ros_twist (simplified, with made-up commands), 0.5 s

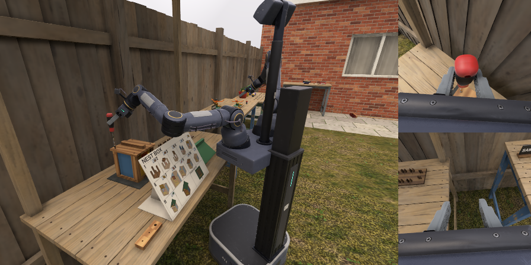R 516 -431 368, 70 33 -64, 43 -90 0, 50. L 457 696 346, 38 66 -64, 87 -49 1, 32. Base. Camera -582 916 641, 74 -58 -35, -62 -79 0

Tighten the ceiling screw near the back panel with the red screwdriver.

right_twist: {linear: {x: 0.000, y: 0.001, z: 0.000}, angular: {x: 0.00, y: 0.00, z: 0.00}}
right_gripper: {position: 0.050}
left_twist: {linear: {x: -0.003, y: 0.001, z: 0.001}, angular: {x: 0.00, y: -0.01, z: -0.64}}
left_gripper: {position: 0.000}
cmd_vel: {linear: {x: 0.000, y: 0.000}, angular: {z: 0.000}}
